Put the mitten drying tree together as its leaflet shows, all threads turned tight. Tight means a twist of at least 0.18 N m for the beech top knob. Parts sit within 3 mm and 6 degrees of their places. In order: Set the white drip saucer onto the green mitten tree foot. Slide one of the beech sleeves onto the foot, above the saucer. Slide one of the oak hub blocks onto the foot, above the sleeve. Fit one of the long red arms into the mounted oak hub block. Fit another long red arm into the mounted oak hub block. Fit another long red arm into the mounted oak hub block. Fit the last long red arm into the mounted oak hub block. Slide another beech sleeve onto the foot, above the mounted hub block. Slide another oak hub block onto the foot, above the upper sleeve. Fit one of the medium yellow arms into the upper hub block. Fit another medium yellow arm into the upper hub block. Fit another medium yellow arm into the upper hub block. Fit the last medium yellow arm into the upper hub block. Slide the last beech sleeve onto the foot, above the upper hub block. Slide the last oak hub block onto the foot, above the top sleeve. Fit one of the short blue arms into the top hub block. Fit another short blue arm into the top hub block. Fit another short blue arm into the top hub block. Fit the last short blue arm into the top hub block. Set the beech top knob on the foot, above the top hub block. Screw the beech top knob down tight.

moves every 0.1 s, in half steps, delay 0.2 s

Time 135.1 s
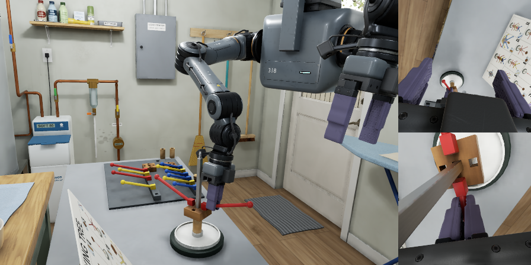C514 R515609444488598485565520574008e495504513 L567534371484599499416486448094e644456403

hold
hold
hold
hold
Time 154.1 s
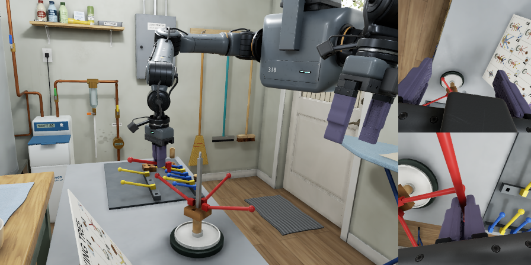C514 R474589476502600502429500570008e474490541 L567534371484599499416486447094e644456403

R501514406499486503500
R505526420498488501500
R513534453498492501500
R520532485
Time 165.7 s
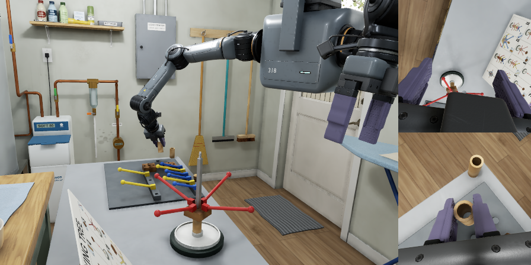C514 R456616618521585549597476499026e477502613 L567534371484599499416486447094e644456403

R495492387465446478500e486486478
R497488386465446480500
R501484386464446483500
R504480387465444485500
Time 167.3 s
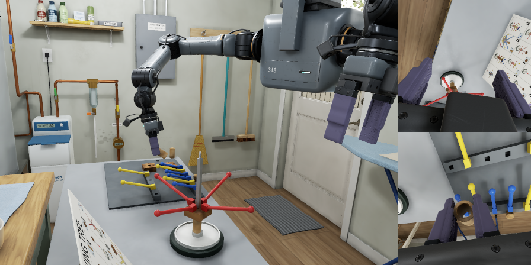C514 R466594524522597486465521591026e470491595 L567534371484599499416486448094e644456403

R542456415466438506500
R545456418465438509500
R549454422463438511500
R549452427463440511500
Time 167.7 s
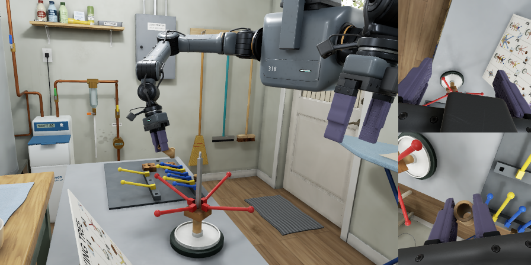C514 R475585505527592473427538557026e468488589 L567534371484599499416486448094e644455403

R554454433464440513500
R555454440463440516500e498480479
R556454443463440516500e499482477
R559452449463442516500e501490478
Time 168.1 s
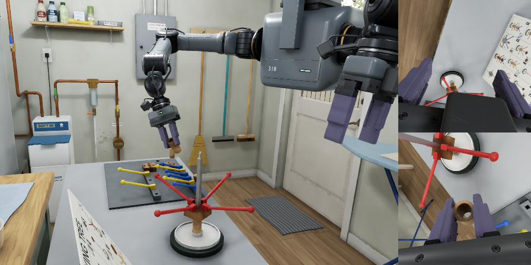C514 R486574489534586462408538506026e468485585 L567534371484599499416486447094e644456403

R562452452461442517500e500492480
R561454454461444515500e498490481
R559458460461446510500
R555462466464452507500
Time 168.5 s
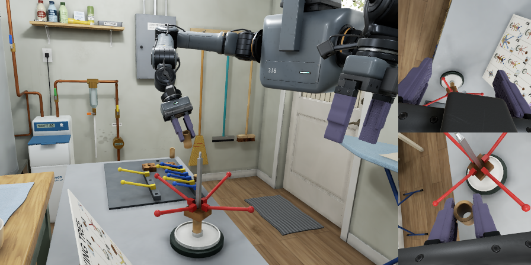C514 R499564478542579455413521456026e467483580 L567534371484599499416486448094e644456403

R544470475470464502500
R530478483478474501500
R514488492
R503496497497496499500
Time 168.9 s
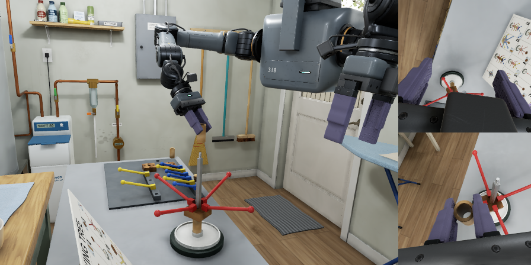C514 R511556471554569452433501426026e467483577 L567534371484599499416486448094e644456403

R500500500
R500500500
R501500497
R497500482
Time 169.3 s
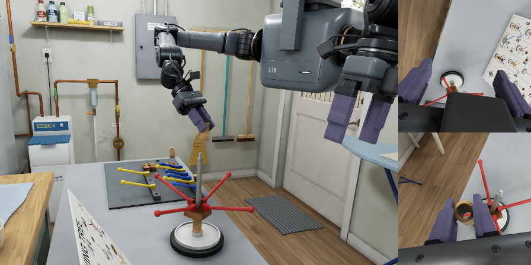C514 R511555470556568452435500424026e467483577 L567534371484599499416486448094e644456403

R494502461
R492502440
R489502429
R490508430
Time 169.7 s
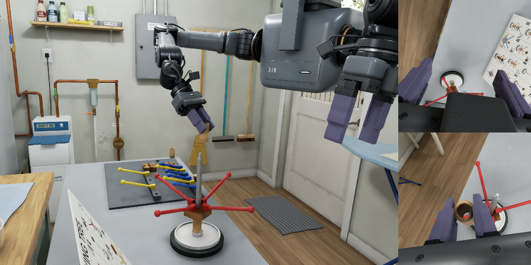C514 R510556462556568452435500424026e467484569 L567534371484599499416486447094e644456403

R491514443
R494522466
R497528488
R499526498
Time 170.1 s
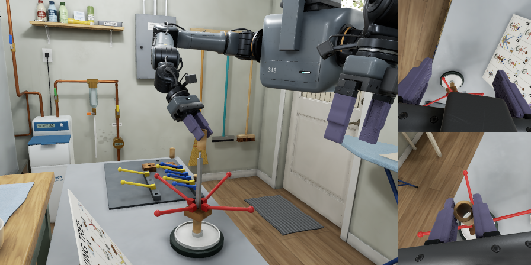C514 R508558450556568453435501424026e469486557 L567534371484599499416486448094e644456403

R500520500
R500518500
R500518500
R500510500
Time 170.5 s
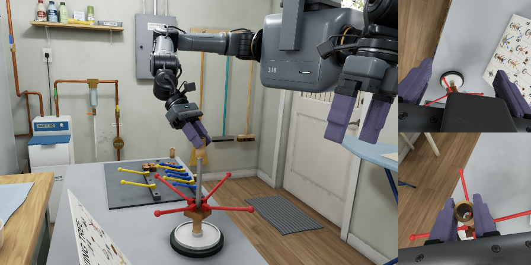C514 R508563450555568452435500424026e469488556 L567534371484599499416486448094e644456403

hold
R500500500
hold
R500504500
R500518500
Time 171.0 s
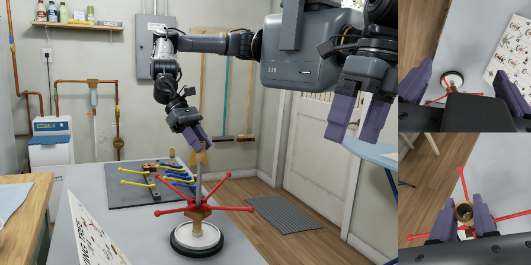C514 R508565450555568452435500424026e469489555 L567534371484599499416486448094e644456403

R500536500
R500558500e505522487
R500574500
R500586500
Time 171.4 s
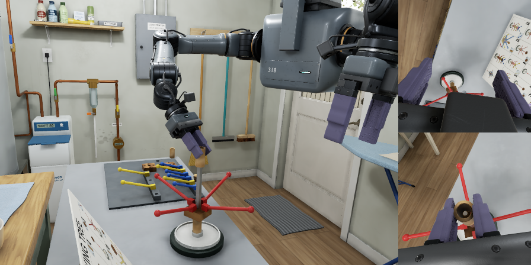C514 R508573450556568453435501424026e470492554 L567534371484599499416486447094e644456403

R500590500499502503500
R500584500
R500574500
R500558500
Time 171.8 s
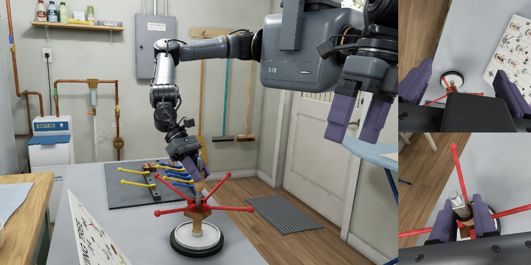C514 R508592450555569452434500425026e472503549 L567534371484599499416486448094e644456403

R500540500
R500528500
R500520500500500500517
R500510500
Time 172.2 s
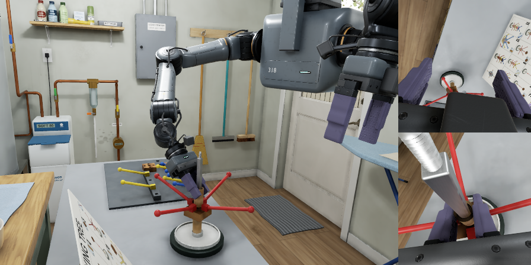C514 R508602450555569452434500425026e474509547 L567534371484599499416486448094e644456403

hold
hold
R500500500500500500500
hold
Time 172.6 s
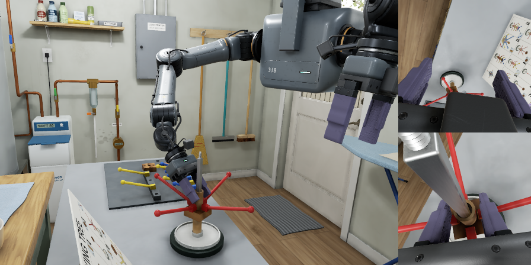C514 R508603450555568452434500425043e474510547 L567534371484599499416486447094e644456403

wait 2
R489484509
R477468518
R464450528
R461438536
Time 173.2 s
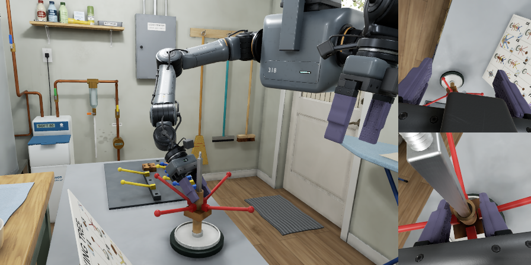C514 R507601451555568452434500425043e473507549 L567534371484599499416486447094e644456403

R455434548
R454444561500502500531
R455472578500504500500
R454504590502506499500
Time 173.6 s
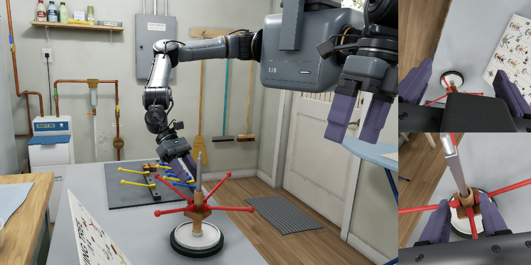C514 R497587460554569452434499425043e468497562 L567534371484599499416486448094e644456403

R453518594501506497500
R453520594499506498500
R453520594500506500500
R453522594500508500500e508492569
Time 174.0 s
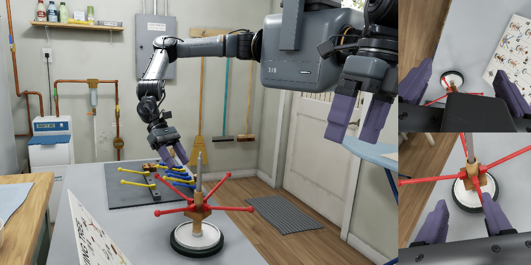C514 R487588480552568449430500428064e467496581 L567534371484599499416486448094e644456403

R451520595500508500500
R454520596500506500500
R453520594500506500500e516510563
R453522594502506499500e517512556
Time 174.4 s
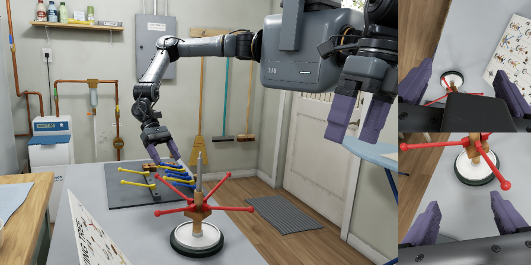C514 R477592501549568446426500432074e470495596 L567534371484599499416486448094e644456403

R453522594502506499500
R451520593500508500500
R451520595500508500500
R454522596500506500500
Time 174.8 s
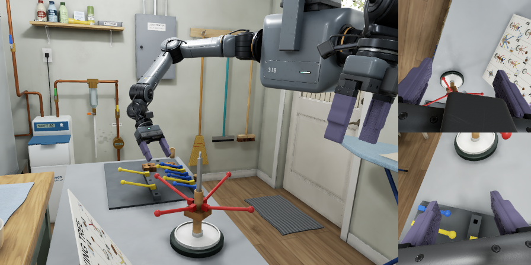C514 R465597525546568443423500437074e474496607 L567534371484599499416486448094e644456403

R456522595500506500500
R459520596500508500500
R459520598500510500500
R461522597500510500500
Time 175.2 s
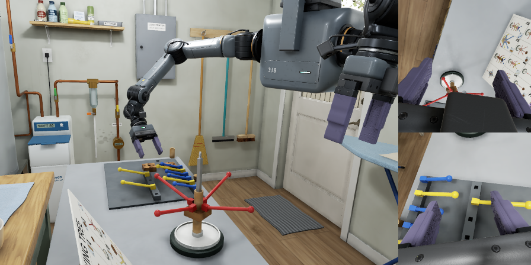C514 R456601543544568441420500440074e477497614 L567534371484599499416486447094e644456403

R466520599500512500500
R472520601500514500500
R477522603502514499500
R482522601500516500500
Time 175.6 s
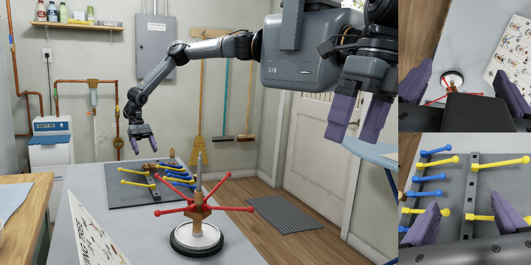C514 R447606568537568437414500449074e480500619 L567534371484599499416486448094e644456403

R487520601500518500500
R491522602500520500500
R494528579501516502500
R499538559501512502500
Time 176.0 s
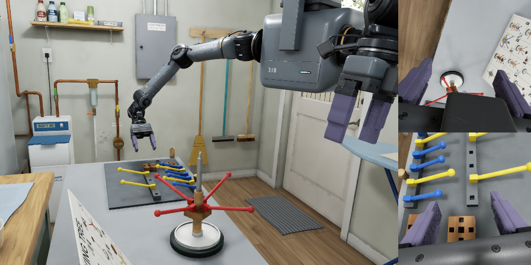C514 R444610588530568433409500459074e485504624 L567534371484599499416486448094e644456403

R499542538500510500500
R503542518
R503536501
R501520497
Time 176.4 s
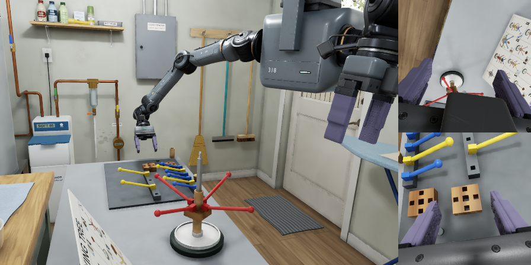C514 R444618600525568431406501467074e488513624 L567534371484599499416486447094e644456403

hold
hold
hold
hold
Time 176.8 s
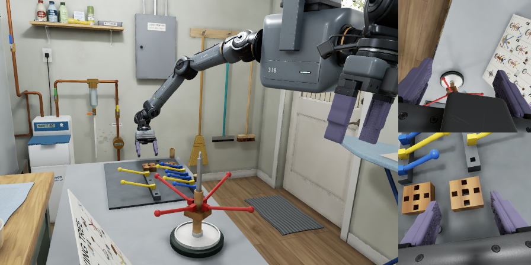C514 R444622600524568431406500467074e488516623 L567534371484599499416486448094e644456403

R505512487
R510526472500502500500
R513538460
R513540460
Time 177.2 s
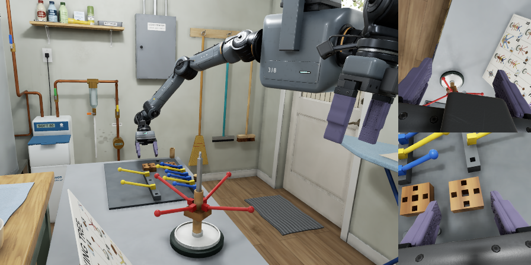C514 R445625597524568431405500467074e488517622 L567534371484599499416486448094e644456403

R511534465
R509524475
R503512488
R501504497
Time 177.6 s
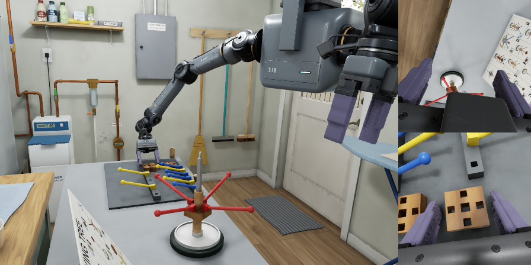C514 R448632589524568431405500468074e488522619 L567534371484599499416486448094e644456403

hold
R502500499500500500460
R499500498500500500460
R500500500500500500460
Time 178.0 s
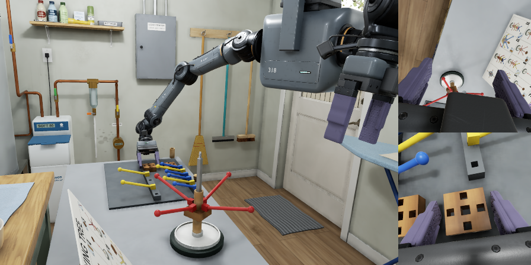C514 R448633589524568431405500468074e488522619 L567534371484599499416486448094e644456403

hold
hold
R500500500500500500460
R500500500500500500490
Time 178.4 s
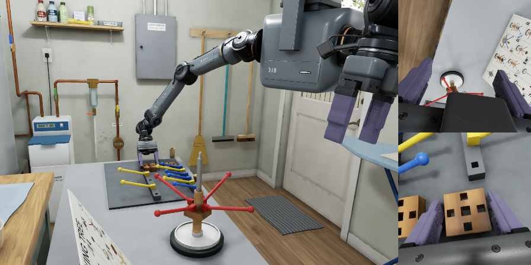C514 R448633589524568431405500468059e488522619 L567534371484599499416486448094e644456403

R500500500500500500490
R500500500500500500490
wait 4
R498480501
R499458498
R498436490500496500500
R504424474500492500500
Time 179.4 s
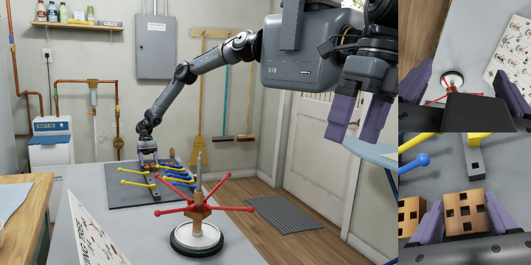C514 R448630589523568431405500468059e487517621 L567534371484599499416486448094e644456403

R508426447500486500500
R513438425499480498500
R521446406499476498500
R525450402500476500500
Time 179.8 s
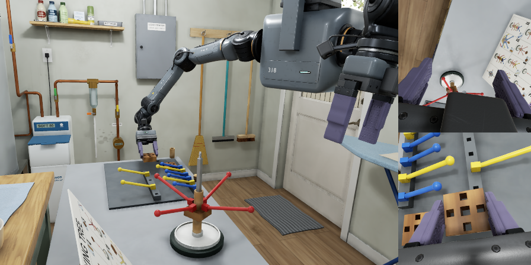C514 R449615580528569433408500461059e485503625 L567535371484599500416486447094e644456403

R530452402500478500500
R535454404499480498500
R539454409499482498500
R543452412500484500500
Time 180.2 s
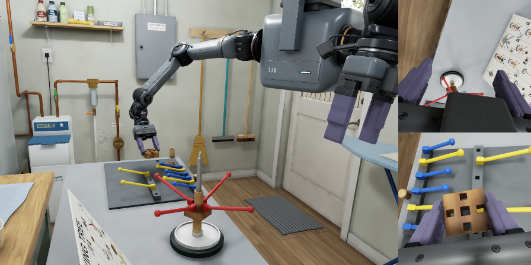C514 R456603557540568439417500445059e482498622 L567534371484599499416486448094e644456403

R547452412500488500500
R553454414500488500500
R555454415499488498500
R556452417499490498500
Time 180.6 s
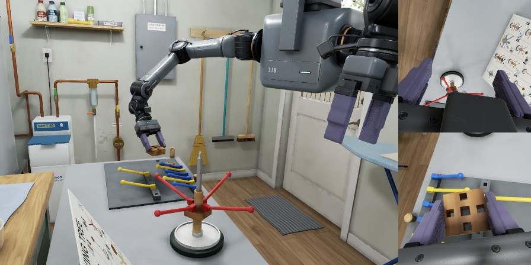C514 R465594540545569443422500437059e480496619 L567534371484599499416486448094e644456403

R557452419500492500500
R557454419500492500500
R559454418497490499500
R559452418497490499500
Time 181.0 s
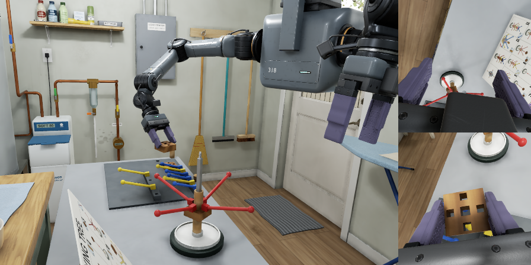C514 R478583522550569447427500432059e477495615 L567534371484599499416486448094e644456403

R557452421500492500500
R557452421500492500500e478486449
R559454420500490500500
R557454419500490500500
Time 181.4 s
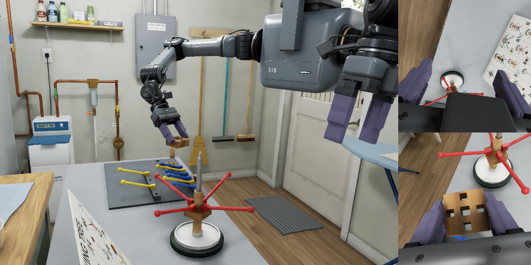C514 R491573504553568450432500427059e473493605 L567534371484599499416486448094e644456403

R555456424500492500500
R550460433500494500500
R538470447499494498500
R525478463
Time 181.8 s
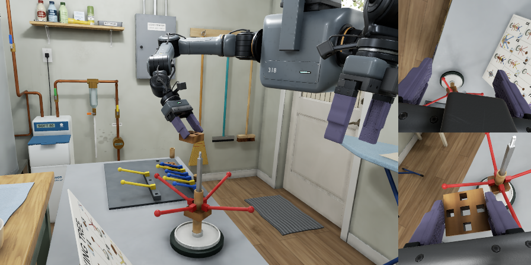C514 R504562485557569455438500422059e468491590 L567534371484599499416486448094e644456403

R514488481
R504496494498500501500
hold
hold
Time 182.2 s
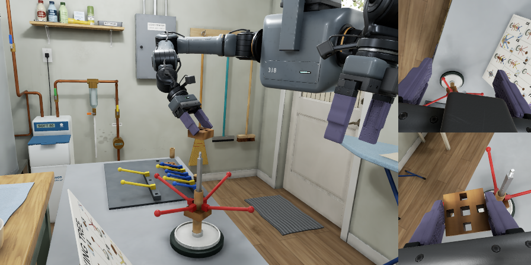C514 R508559480558568455439500421059e468491585 L567534371484599499416486448094e644456403

R499502483
R499502463
R501500441502498499500
R498502425e498494420
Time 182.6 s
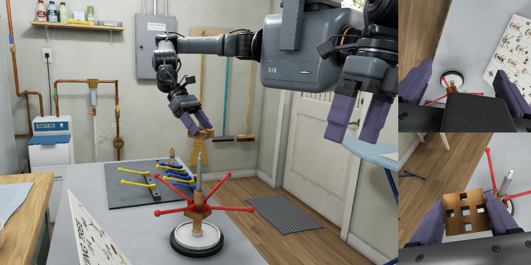C514 R508560477558568455439500421059e467491581 L567534371484599499416486447094e644456403

R500502413
R498502414
R499508426
R500514444500498500500
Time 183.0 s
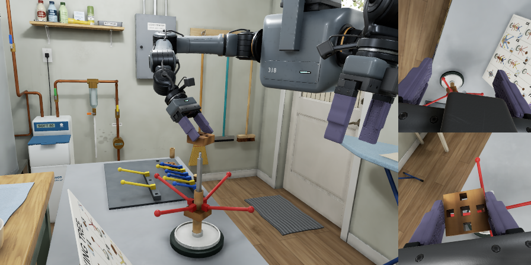C514 R508560461559568457440501420059e468491563 L567534371484599499416486448094e644456403

R500522470
R500526489
R498526501
R500520500
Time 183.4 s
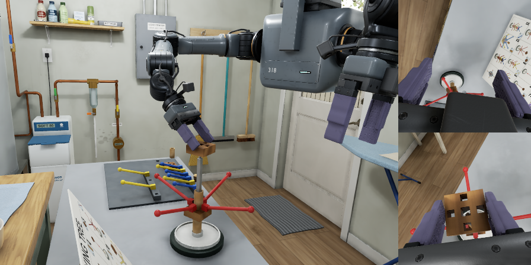C514 R508564450559568457441501420059e469493554 L567534371484599499416486448094e644456403

R500516500
R502518499
R502516499
hold
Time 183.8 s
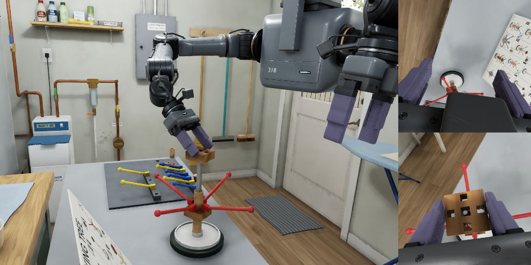C514 R507568451559568457440501420059e470495554 L567534371484599499416486448094e644456403

hold
R502516499
R502536499
R501554497
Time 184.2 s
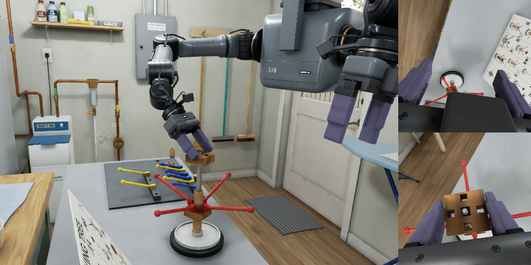C514 R507569451559568457441501420059e470496553 L567534371484599499416486448094e644456403

R501564497
R501566497
R501562497
R501548497
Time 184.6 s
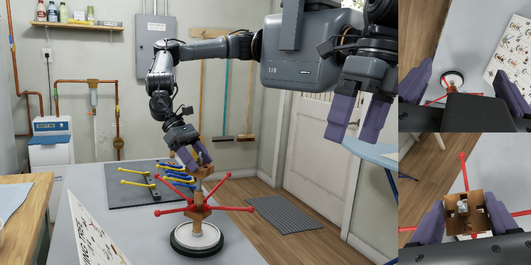C514 R507582451559568457441501420059e471503551 L567534371484599499416486448094e644456403

R501534497
R501524497
R501518497500500500516
R502514499
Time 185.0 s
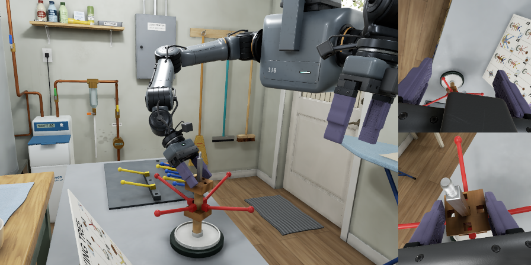C514 R507592451559568457441501420059e473507549 L567534371484599499416486448094e644456403

hold
hold
hold
R501500497
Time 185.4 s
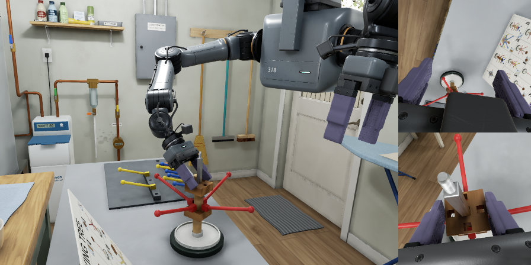C514 R507592451559569457441501420066e473508548 L567535371484599499416486448094e644456403

hold
hold
hold
R487486510
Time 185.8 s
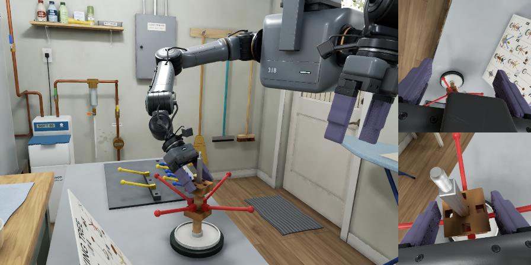C514 R508593450559568457441501420075e473508548 L567534371484599499416486447094e644456403

R476468519
R463448525
R457438532501504502500
R450442545505520507500
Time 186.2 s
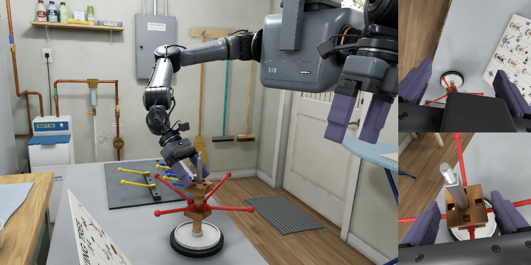C514 R502585455559569457440501420075e471504553 L567534371484599499416486448094e644456403

R448460561511538511460
R450496571517556514460
R452530577524568516460
R456546580528574514500
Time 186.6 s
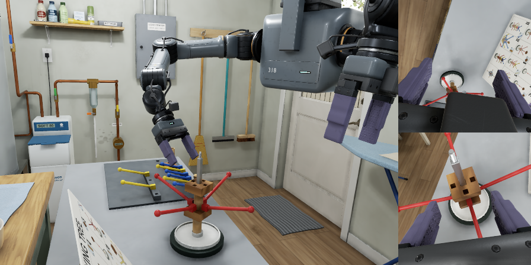C514 R491579466540576449421501439075e467498572 L567534371484599500416486448094e644456403

R453548583530576513466e503496547
R455548587532576508500
R457546588531576502500
R460546589532576497500
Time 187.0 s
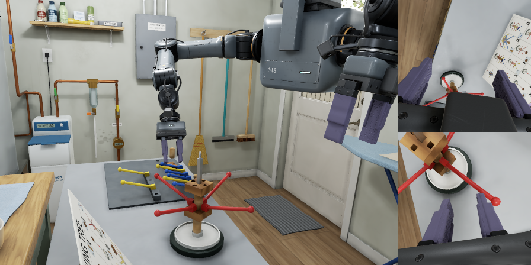C514 R480590487501591458400501500031e468498584 L567534371484599499416486448094e644456403

R462546590534576492500
R462546590532576488500
R465546591530576485500
R469544590526576480500e502510499
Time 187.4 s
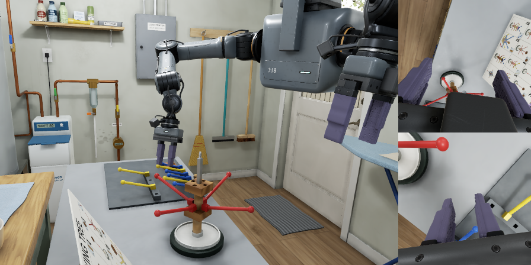C514 R473599505490597480413501549031e468500585 L567534371484599499416486447094e644456403

R472544586523574477500
R475550578518568477500
R482556564513556479500
R489552540508534488500
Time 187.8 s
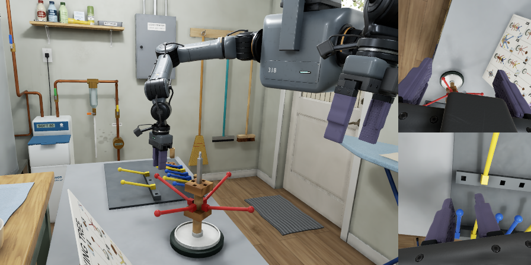C514 R467609524501600500452501588031e469503587 L567534371484599499416486448094e644456403

R494544518504516494500
R500526504
hold
hold
